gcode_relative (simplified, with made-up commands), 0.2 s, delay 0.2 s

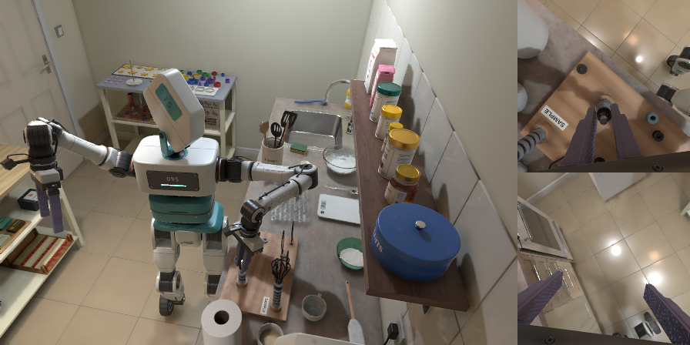R 487 -280 409, 34 0 -94, -66 -71 -25, 128. L 409 295 136, 9 -12 -99, -78 -63 0, 22. Base. Camera 1213 342 1193, -79 0 -61, -3 100 4

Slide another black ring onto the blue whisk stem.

T2 G91 G1 X0.3 Y0.2 Z-6.1 A0.0 B0.0 C0.0 S18.2
